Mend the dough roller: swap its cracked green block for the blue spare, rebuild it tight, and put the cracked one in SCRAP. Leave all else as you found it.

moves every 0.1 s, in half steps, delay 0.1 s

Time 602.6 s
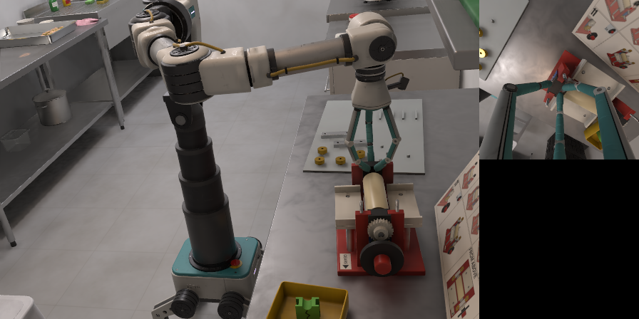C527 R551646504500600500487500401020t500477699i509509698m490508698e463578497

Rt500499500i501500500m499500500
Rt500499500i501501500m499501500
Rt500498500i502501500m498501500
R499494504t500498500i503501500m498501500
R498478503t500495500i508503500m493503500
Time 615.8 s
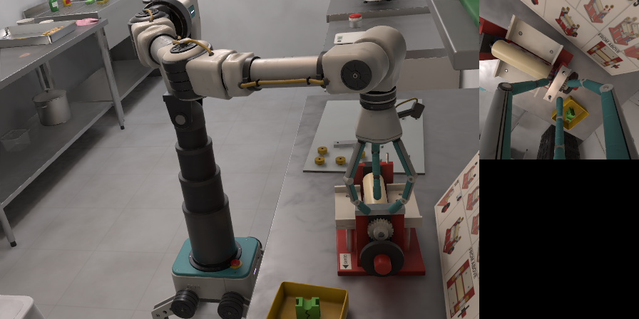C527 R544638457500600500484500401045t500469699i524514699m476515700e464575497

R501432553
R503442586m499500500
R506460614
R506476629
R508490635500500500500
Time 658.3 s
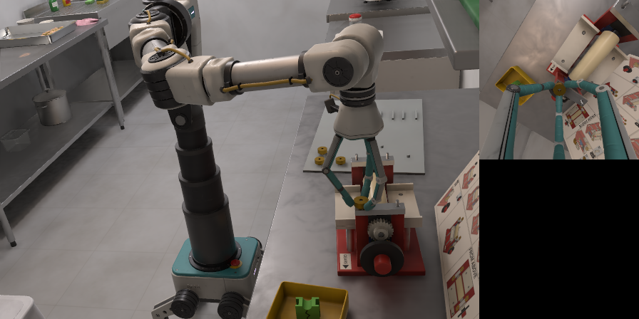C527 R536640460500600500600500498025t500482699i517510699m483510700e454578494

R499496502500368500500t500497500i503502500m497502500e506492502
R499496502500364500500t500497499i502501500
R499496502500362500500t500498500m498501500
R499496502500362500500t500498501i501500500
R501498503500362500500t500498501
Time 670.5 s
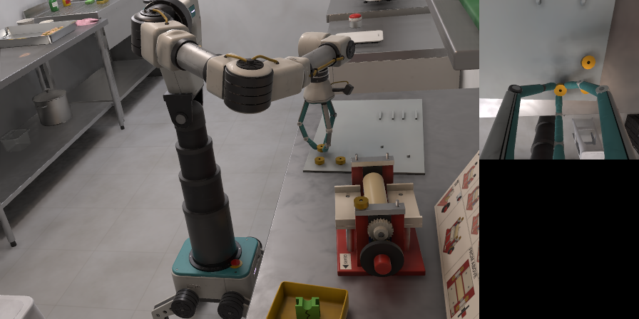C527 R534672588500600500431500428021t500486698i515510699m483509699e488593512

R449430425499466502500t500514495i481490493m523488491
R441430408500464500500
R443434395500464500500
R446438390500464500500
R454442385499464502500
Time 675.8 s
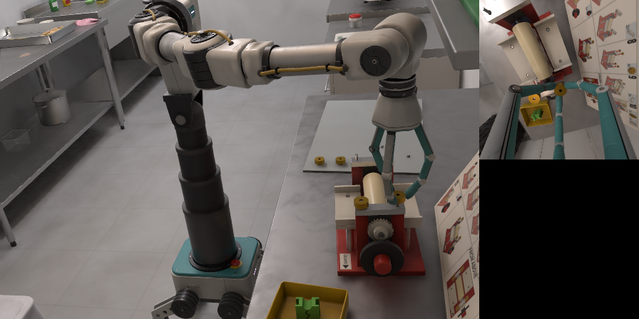C527 R553637458500600500548500412021t500487699i515511699m484509699e474574502

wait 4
R495494504
Rt499512496
Rt499512496
R497496505t499512496
Rt499512496
Rt499512496
Rt499512496
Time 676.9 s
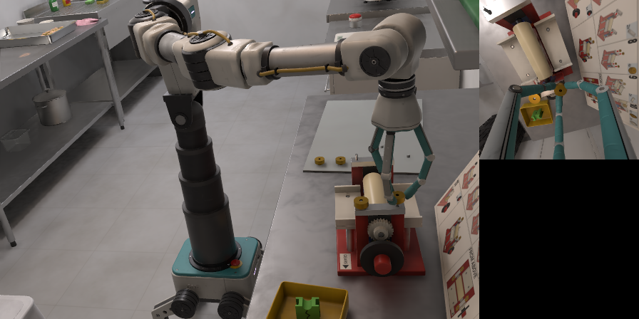C527 R553637458500600500548500412021t500487699i515511699m484509699e473574502

R497500505t499512496
R497508505t499512496
R497510505499524502500t499512496
R497508505499568502500t499511496
R498502506500610500500t499511496
R498502506500634500500t499511497
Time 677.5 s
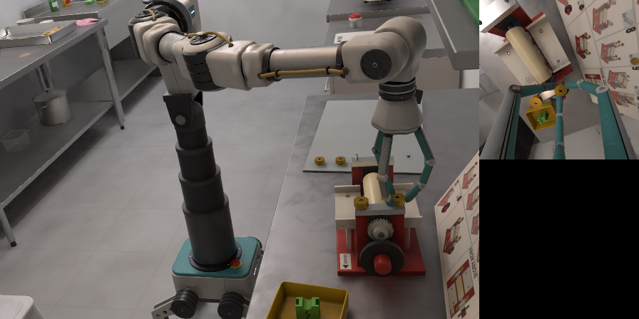C527 R553639459500600500520500402021t500487698i516510699m485511699e473574502

R498500503500642500500
R498500503500644500500t499511497i479493493m523487491
R498502503500646500500
R497502505499646502500
R495502504499646502500t499511497i478495493m522486491
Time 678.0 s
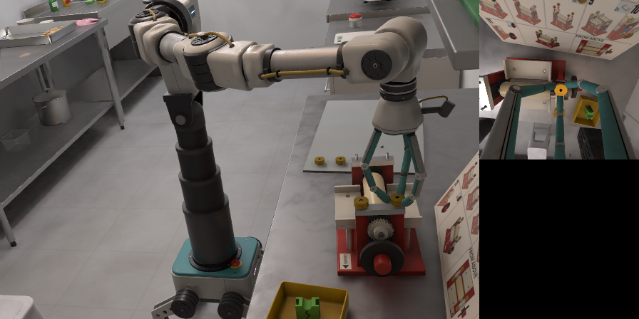C527 R553639458501600500433500425021t500487699i517510699m486511699e474575502

R495502504499646502500
R495502504500646500500t499511496m522485490
R494502506500646500500
R494502506502646501500
R494500506502646501500
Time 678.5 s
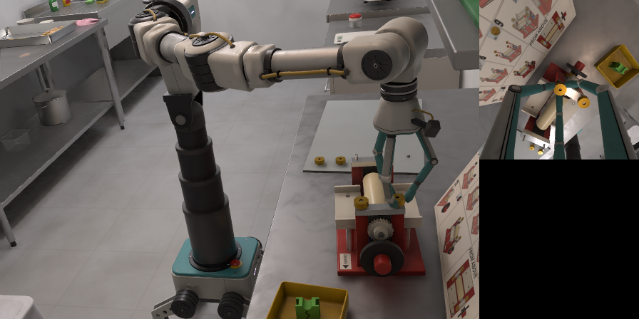C527 R553639458501600500402501521021t500485699i517509699m486509698e474575502

R494500506502646501500
R493500507499644502500t499513496i479497493m521488491
R494502508499644502500
R494502508499646502500
R494500508500646500500
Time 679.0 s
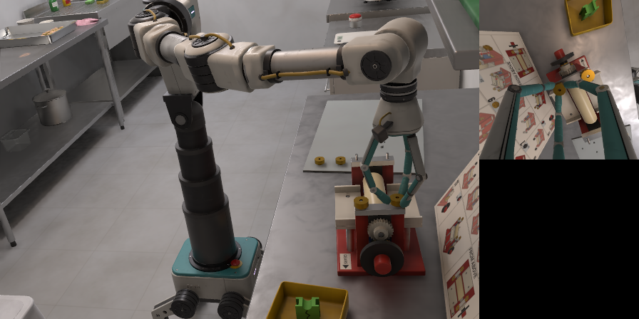C527 R553639457500600500479500598021t500484699i515509698m484507698e474575502

R494500508500646500500
R494500508500644500500
R496500509500644500500t499514496i482496495
R496500509500646500500
R497500508500646500500t499514496m524491491
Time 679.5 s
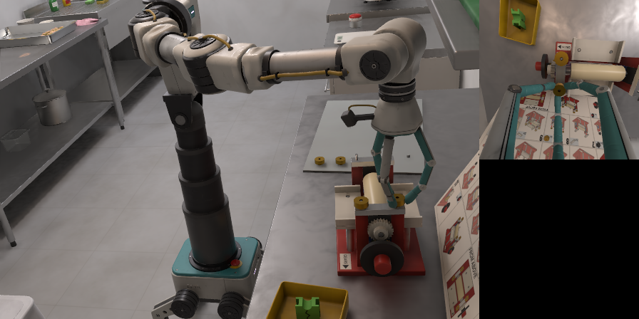C527 R552639458500600499574500568021t500485699i513510698m482507698e474576502

R497502508500646500500t499514495m525491491
R497502508500646500500t499513495i483494494
R497502508500622500500t499506498i491497497m513495496
R498502506500578500500t500499501i500499500m500499500
R498500506500514500500t500498501i501500500m499499500
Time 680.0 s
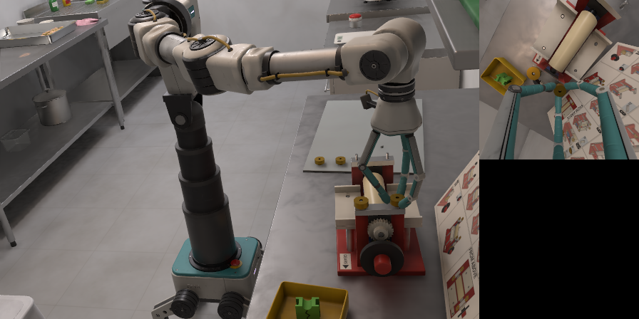C527 R552639458500600500598500482023t500485699i514511698m481509699e474576502

R498500503500446500500t500498500i501501500m499500500
R496500502501394498500t500498500i501502500m499500500
R497498501501368498500t500497500i502502500m499501500
R499496502500358500500t500496500i502501500m498502500
R499496502500356500500t500497500
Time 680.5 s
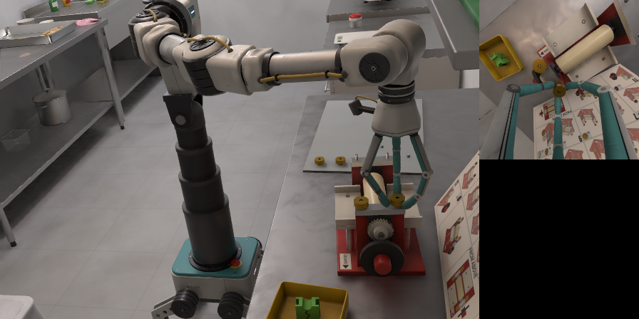C527 R552640458500600500589500545030t500480699i516513698m478509699e474576502

R501494503500356500500t500496500i501500500
R498496503500356500500i502499501m501501500
R499496504500356500500i503499501m502501500
R499496504500354500500
R499496504500356500500
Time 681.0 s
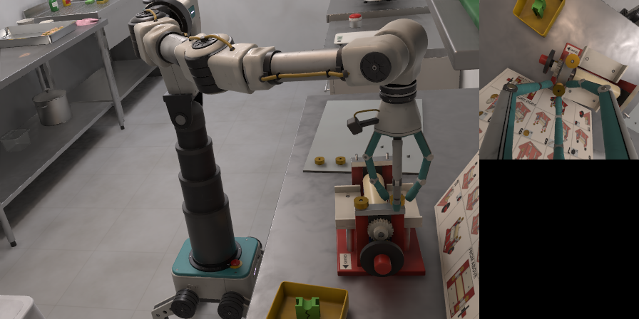C527 R553639458500600500516500599034t500477699i519512699m479511699e474576502

R498496503500356500500i501500500m500501500
R498496503500356500500
R499496504501356498500
R498496506501354498500
R498496506501354498500
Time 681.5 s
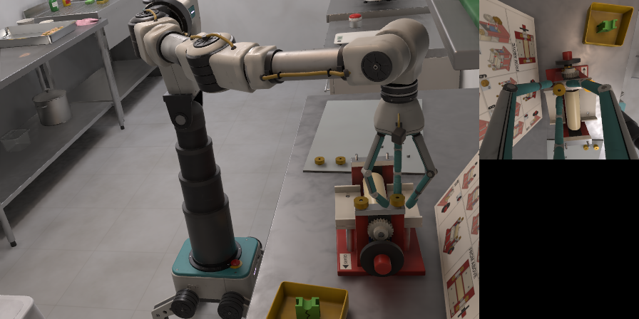C527 R553639457500600500423500563035t500477699i520512699m479512699e475575502

R497496505500356500500
R497496505500356500500
R497496505500356500500
R496496507501356498500
R496496507501356498500
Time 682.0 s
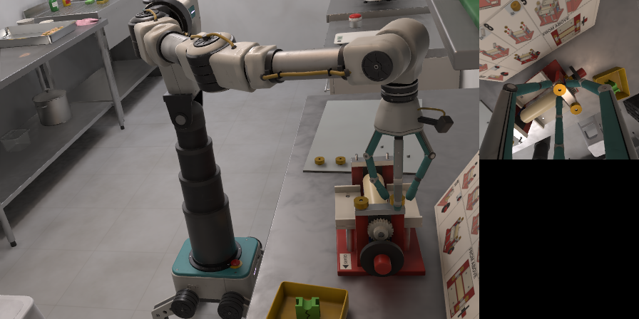C527 R553639458499600500407500465035t500477699i520512699m479512699e475575502

R495496504500356500500
R495496504500356500500
R495496504500356500500
R495496504501356498500
R495496504501356498500
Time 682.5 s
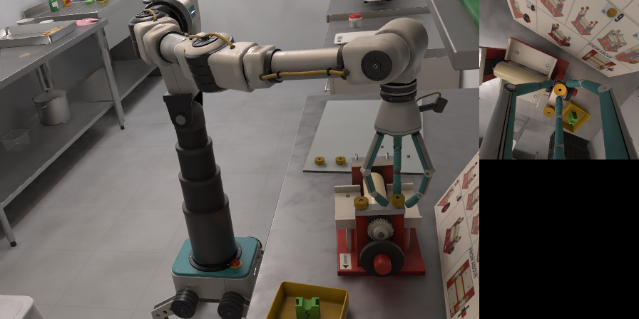C527 R553639458500600500483500401035t500477699i520512699m479512699e474575502

R496496502500378500500t500505500i496498500m503498500
R497496505500420500500
Rt500505500i496497500m503498500
R497496505t500505500i500499500m503498500
Rt500505500i501500500m503498501
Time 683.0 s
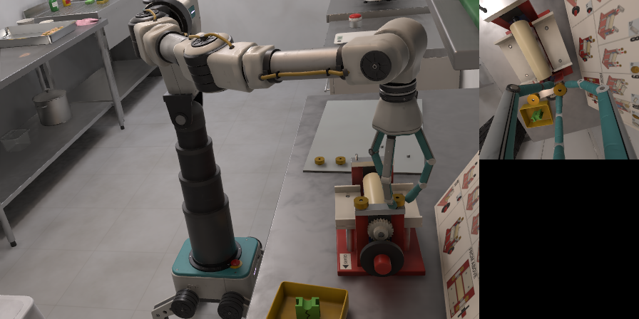C527 R553639458500600500547500412026t500482699i517510700m482510699e474575502

Rt500501500m504498501
Rt500504499i493496498m504498499
Rt500510496i486492495m512493495
R498496503500506500500
R498496503500546500500t500511496i486492495m513492494
R498496503500590500500t500511496i485492495m514491494
R499496504498626499500
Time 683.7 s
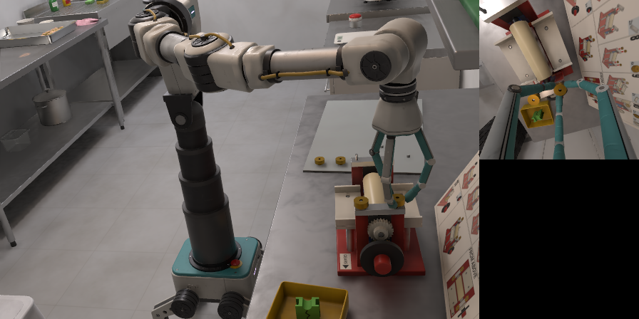C527 R553639458500600500542500409022t500485699i517509699m485509699e474575502

R499496504497638501500t500512496i484494495
R498496503497644501500m514490494
R498496503500644500500t500513496i484493495
R498496503500644500500i483493495m515490494
R496496502500644500500m516489493
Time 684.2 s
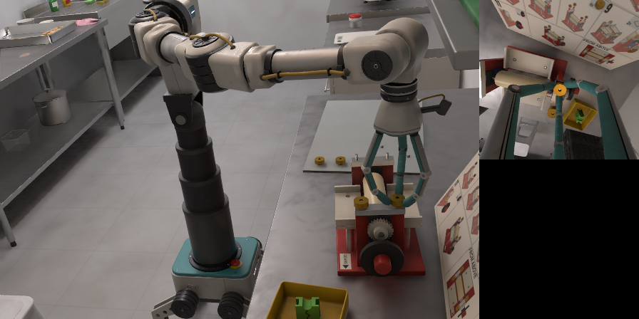C527 R553639458500600500441500419022t500485699i516509699m485509699e475575502

R496496502500644500500t500514495i483492494
R496496502497646501500t500515495i481491493m518488492e508496506
R496496502497646501500t500516495i480491493m519487492
R495496504499644502500
R495496504500644500500
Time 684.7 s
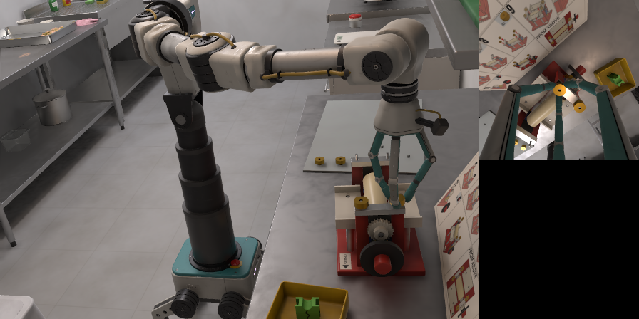C527 R553639457500600500400500500021t500485699i516508699m484508699e475575502

R495496504500644500500
R495496504500644500500
R495496504500644500500
R495496504500644500500
R495496504499646502500
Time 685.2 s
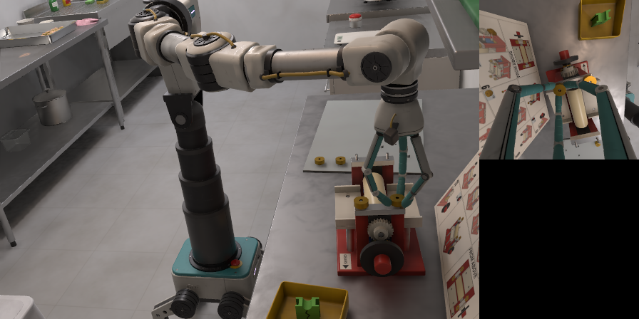C527 R553639457500600500450500586021t500485699i515509699m484508699e475575502

R495496504499646502500
R496496507499646502500
R496496507498644499500
R496496507498644499500
R496496507498644499500i482490493m520488491
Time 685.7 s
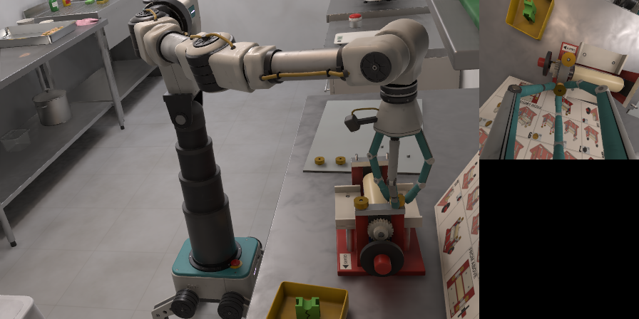C527 R553639457500600500559500581021t500485699i515509699m484508699e474575502

R497496505500644500500
R497496505500644500500
R497496505500638500500t500512496i486492495m515490494
R497496505500602500500t500504499i495498499m505496499
R497496505500550500500t500499500i500501500m499500500
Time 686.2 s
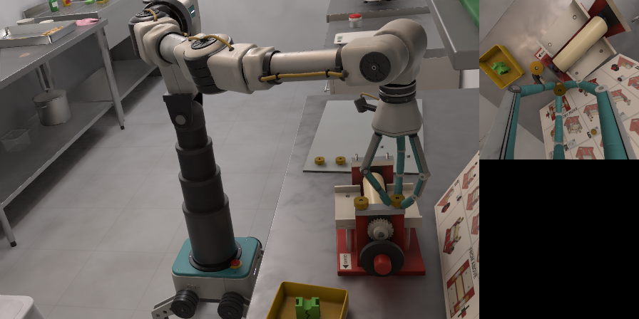C527 R553639458500600500600500502021t500485699i516509699m484508699e474576502

R498496503500476500500t500499500i501501500m499500500
R498496503500416500500t500498500m498500500
R496496502500378500500t500498500i501501500m498501500
R498498503500362500500t500495500i503502500m496503500
R499498502500358500500t500495500m498502500
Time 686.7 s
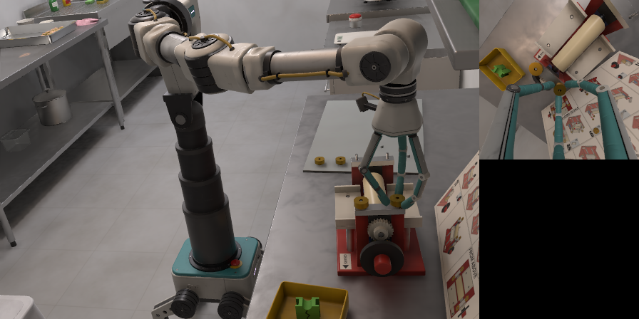C527 R552639457500600500599500517027t500482699i518510699m481509699e474576502

R499498502500356500500t500496500
R499496502501356498500
R499496504501354498500
R499496504500354500500m500501500
R498496506500356500500
